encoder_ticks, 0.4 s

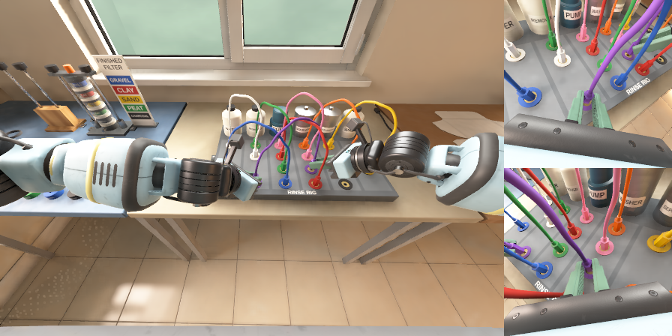R joints 117 61 -93 114 -109 36 19, 581 -196 66, 53 51 -68, 68 -74 -2, 16. L joints 123 30 -101 121 -141 56 67, 524 -5 64, 57 -46 -68, -65 -76 -3, 16. Torso joints 299. Base. Head 0 48. Camera 225 0 438, 67 0 -74, 0 -100 0
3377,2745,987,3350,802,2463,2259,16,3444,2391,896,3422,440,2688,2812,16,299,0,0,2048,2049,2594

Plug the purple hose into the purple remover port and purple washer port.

3355,2739,981,3335,790,2446,2253,0,3421,2392,888,3413,420,2680,2812,0,298,0,0,2048,2049,2592
